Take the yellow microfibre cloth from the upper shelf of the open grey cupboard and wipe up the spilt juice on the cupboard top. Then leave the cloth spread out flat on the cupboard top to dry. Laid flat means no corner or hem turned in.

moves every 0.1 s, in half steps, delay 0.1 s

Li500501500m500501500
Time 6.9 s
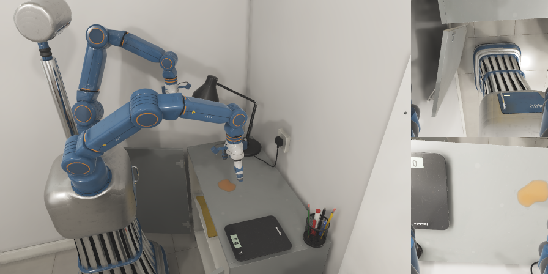C532 R518682480500600500476500597115t500428616i515570617m485570617e447607458 L453661571500600500524500403115t500572616i515429617m485429617e381580578

R491506499502502499500t500505500i500494500m500494500 L498496501498504494500t500495500i500506500m500506500
R480516498502504499500t500511500i500488500m500488500 L494490502493510490500t500488500i500512500m500512500
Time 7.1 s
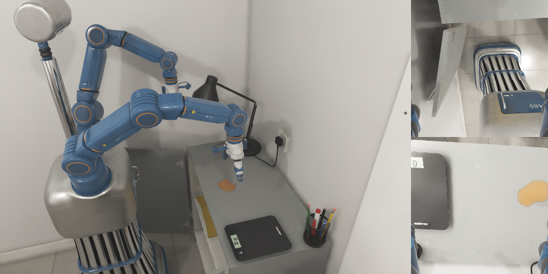C532 R518683480500600500476500597115t500429616i515569618m485569618e446606458 L454660571501600499523499403115t500571616i515431618m485431618e380579579

R467524494504506498500t500511500 L491484504489516485500t500488500i500512500m500512500
R456534493506508499500t500510499i500490499m500490499 L492480506487520479500t500489499i500511499m500511499
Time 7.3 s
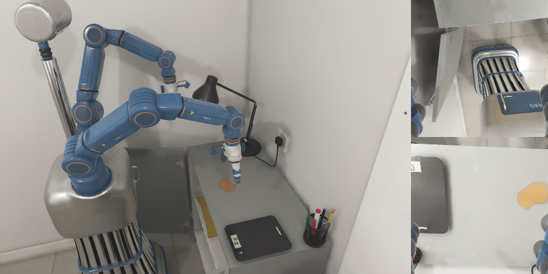C532 R514686480501600502478499598102t500437617i515561618m485561618e445605456 L453659572507600495517494402101t500563617i515439618m485439618e376579580

R447542492508510499500t500510499i500490499m500490499 L490480507486522478500t500490499i500509499m500509499
R440548491509510496500t500511500i500489500m500489500 L490480507484524477500t500496500i500503500m500503500
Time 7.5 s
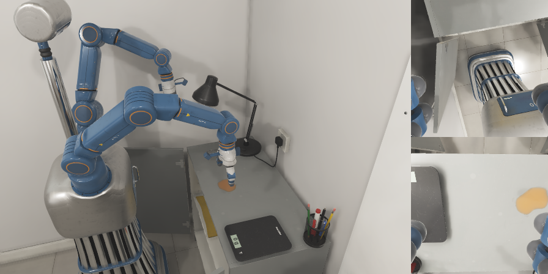C532 R508690479501600505482496598092t500442616i515556617m485556617e442602453 L452657572515598489508488401090t500558616i515445617m485445617e370578581

R435552491509510496500t500511500i500488500m500488500 L490480507484524477500i500501500m500501500
R435554491510512498500t500505500i500498500m500498500 L490478507486522478500t500498500i500502500m500502500
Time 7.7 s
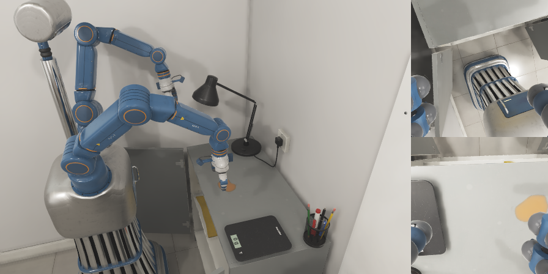C532 R501696478503600508486493599080t500448616i515550617m485550617e439599450 L451654573522596481497481402088t500556616i515446617m485446617e365578581

R434556489510512498500t500505500i500496500m500496500 L492480506486522478500t500491500i500508500m500508500
R434554489508512499500t500502500 L493482503484524478500t500498500i500503500m500503500
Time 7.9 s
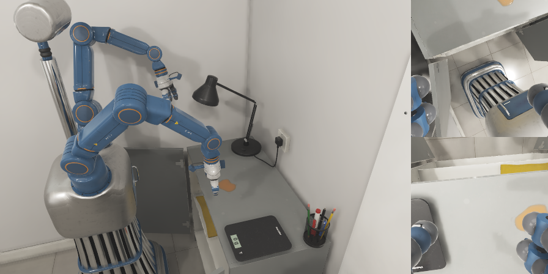C532 R494703477505599512491489599076t500450616i515548617m485548617e437598448 L450652574528592474487476404084t500554616i515447617m485447617e361577581

R433554491508512499500t500505500i500495500m500495500 L492482501484524477500t500496500i500504500m500504500
R434554493510512498500t500502500i500498500m500498500 L494484501485522476500t500502500i500499500m500499500
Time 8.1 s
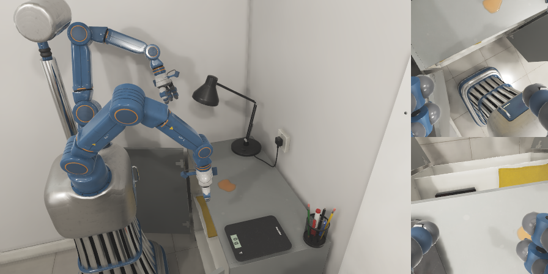C532 R487709476506599514495486599072t500452616i515547617m485547617e436598446 L449650574533588465476472407079t500552616i515450617m485450617e358577582

R436558492512514497500t500509499i500493499m500493499 L494488496486522478500
R442562496512514497500t500502500i500498500m500498500 L496492491486524478500
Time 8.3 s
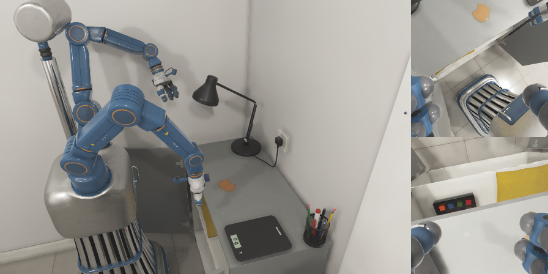C532 R480715475508598518500481598068t500454616i515545617m485545617e436598444 L448649574537582458466470411080t500552616i515450617m485450617e357577582

R447568503512516497500t500505500i500496500m500496500 L498494486484524477500
R453570507514518496500t500499500i500500501m500500501 L499498483484522477500i500499500m500499500
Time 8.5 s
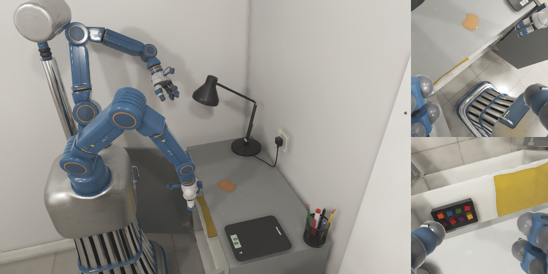C532 R474723475510597522506477597063t500457616i515543617m485543617e439601444 L448648572540576449455468416081t500553616i515449617m485449617e357578582

R460572513516518496500 L501502478485522476500
R467576519517518495500t500498500i500501500m500501500 L502504473485522476500
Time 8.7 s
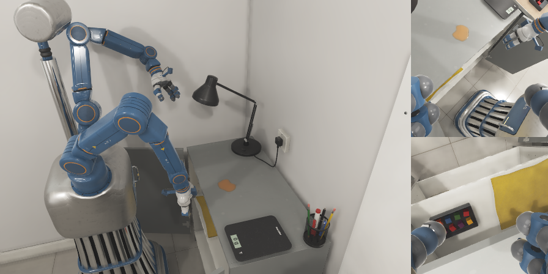C532 R469731477513595527512471595063t500457616i515543618m485543618e443607443 L448648570542569442446468422081t500553616i515449617m485449617e358578583

R476578525520520496500 L504508468485522476500
R487576530520520496500 L506514463484522477500
